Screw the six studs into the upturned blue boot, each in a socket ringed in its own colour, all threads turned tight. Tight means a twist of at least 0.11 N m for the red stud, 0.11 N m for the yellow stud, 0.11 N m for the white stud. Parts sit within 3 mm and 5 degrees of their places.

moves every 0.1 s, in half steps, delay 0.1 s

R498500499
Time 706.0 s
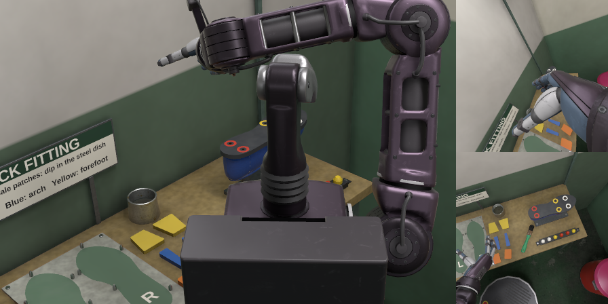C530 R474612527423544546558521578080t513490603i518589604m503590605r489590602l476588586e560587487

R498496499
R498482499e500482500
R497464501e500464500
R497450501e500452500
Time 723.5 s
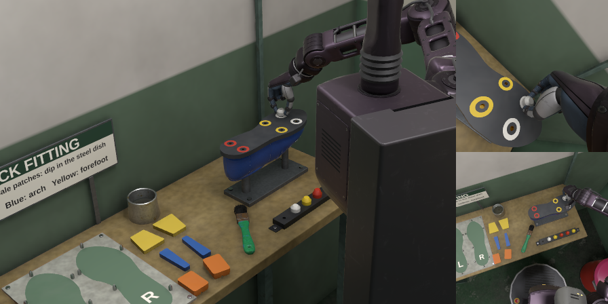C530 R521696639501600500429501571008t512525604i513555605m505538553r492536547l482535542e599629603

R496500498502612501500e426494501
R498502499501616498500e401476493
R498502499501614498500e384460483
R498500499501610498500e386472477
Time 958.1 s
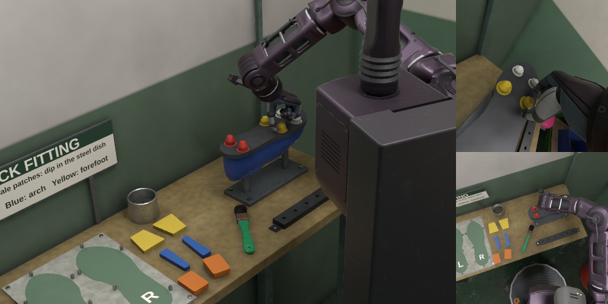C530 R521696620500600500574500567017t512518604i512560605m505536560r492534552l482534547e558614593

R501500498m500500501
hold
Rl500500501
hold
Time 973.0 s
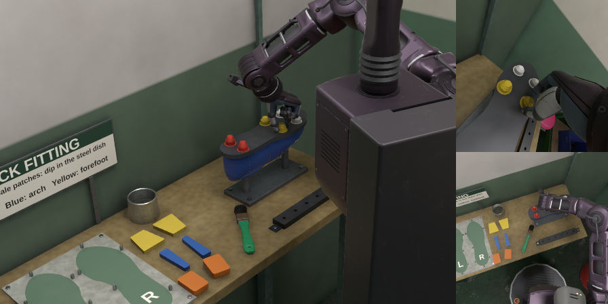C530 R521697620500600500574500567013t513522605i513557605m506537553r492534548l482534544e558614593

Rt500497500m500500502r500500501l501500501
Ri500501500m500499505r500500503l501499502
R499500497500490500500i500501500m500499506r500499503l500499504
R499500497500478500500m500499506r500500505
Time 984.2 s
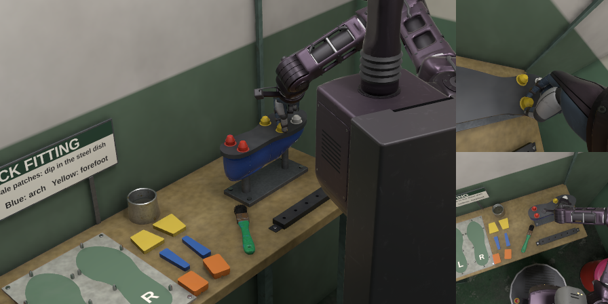C530 R520697620499600500489500599009t506523604i517552606m505538553r491536547l482535543e584623603

Rt503493500i499508499m500499502r500500501l500500501
Rt504495500i498508499m500500505r500500503l501498502
Rt504498501i497505500m500500505r500499503l500498504
R499498497t503495501i497507500m500500505r500498505l500499503
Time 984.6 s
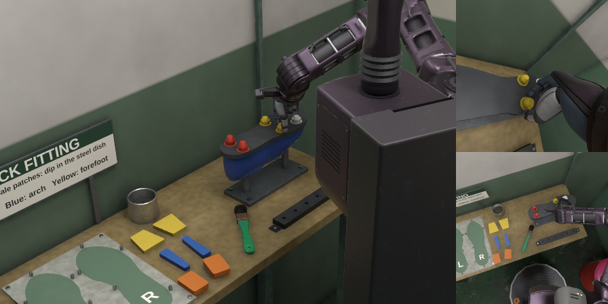C530 R520697620499600500488500599019t509517604i515561605m505537556r492536549l482534544e585623603

R499488497t502493500i498507500m500500504r500498504
R499478497503498499500m500500504r500500503l500500501
R500470496507490504500t501496500i500503500m500500502r500500502l500500501
R499468493513480506500r500500502
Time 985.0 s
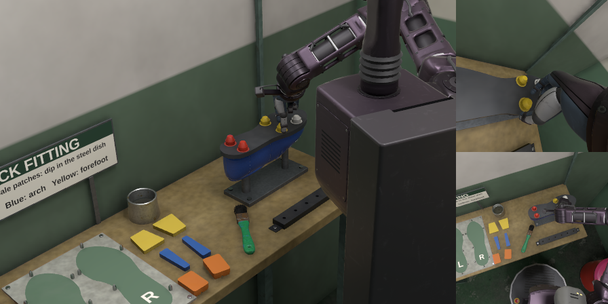C530 R520695620499600500488499599028t512511604i513567605m505537561r492534553l482533547e585622602

R501466494517472511500l501500501e536480495
R504468493521470512500l501500501
R506468492521470512500l500500501
R505470489522470511500l500500502
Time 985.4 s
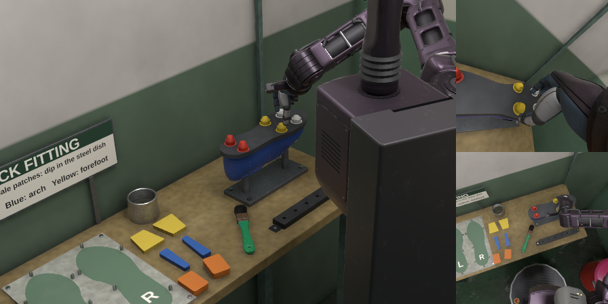C530 R521688619490599512470485594030t512510604i513568605m505537562r492534555l482533548e594618601

R508470488522468511500
R509470487521470512500
R512472486521470512500
R512474486521470512500e561504490
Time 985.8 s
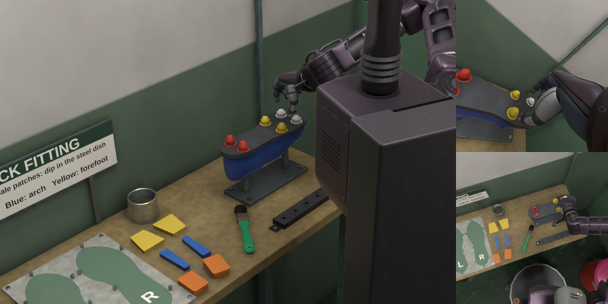C530 R522681618479595523453469582030t512510604i513568605m505537562r492534555l482533550e605619600

R512476484519468512500
R512474484519468512500
R512474484521470512500e568530484
R513474487521470512500e570538481
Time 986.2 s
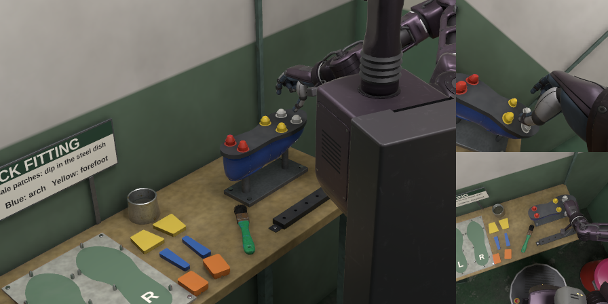C530 R524677616467590529441456568030t512510604i513568605m505537562r492534555l482533550e614620598

R512478488518474509500e561534481
R510482489514478507500e545524482
R504490493509486504500
R500496496
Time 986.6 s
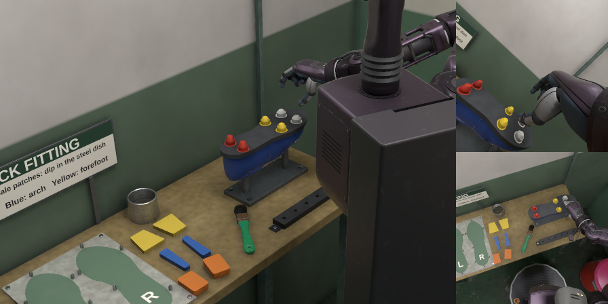C530 R527672614455583533433445550030t512510604i513568605m505537562r492534555l482533550e625626595

hold
hold
hold
hold
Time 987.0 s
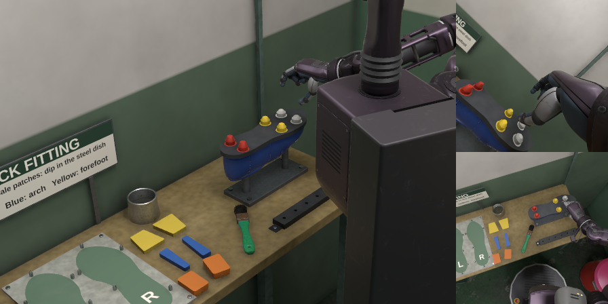C530 R527672613454582533432443547030t512510604i513568605m505537562r492534555l482533550e627627594

hold
hold
hold
hold
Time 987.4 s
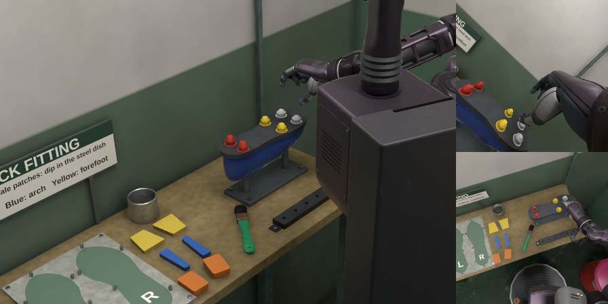C530 R527672613454582533433443547030t512510604i513568605m505537562r492534555l482533550e627627594

hold
hold
hold
hold
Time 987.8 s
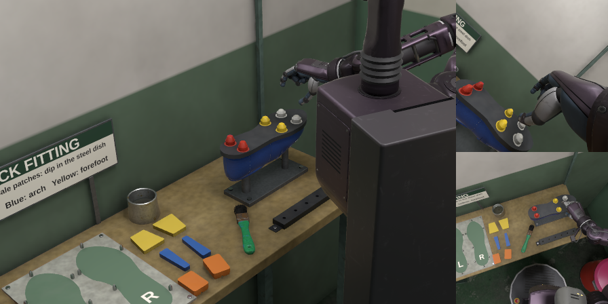C530 R527672613454582533433443547030t512510604i513568605m505537562r492534555l482533550e627627594

done
